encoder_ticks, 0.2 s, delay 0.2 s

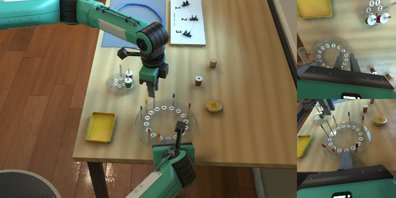R joints 75 27 -93 72 -51 45 -68, 690 -3 35, 2 79 -61, 100 -2 0, 0. L joints 71 31 -67 87 72 -100 26, 658 165 95, 2 -1 -100, 43 90 -1, 22. Torso joints 546. Camera 575 -606 918, 6 67 -74, 100 -9 0
2904,2358,990,2872,1470,2556,1270,0,2857,2399,1282,3035,2871,913,2338,22,546

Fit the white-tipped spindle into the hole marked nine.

2904,2355,985,2869,1465,2555,1273,0,2857,2390,1277,3010,2872,908,2324,22,546
